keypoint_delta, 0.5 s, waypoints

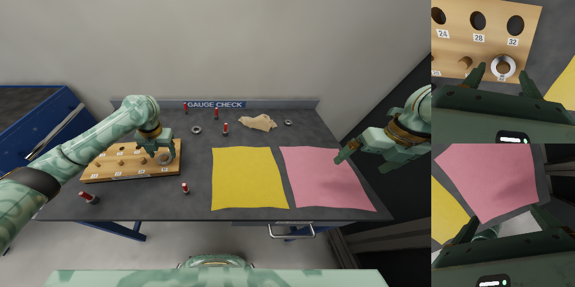R 431 367 228, 1 100 -1, 97 -1 -25, 110. L -203 450 323, 0 100 0, 100 0 -1, 72. Base. Head 0 50. Camera 1346, 0 77 64, 100 0 0

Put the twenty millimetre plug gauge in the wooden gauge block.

R501500500498498499499500500 L500481500501501498501501501 B500500500 E500500
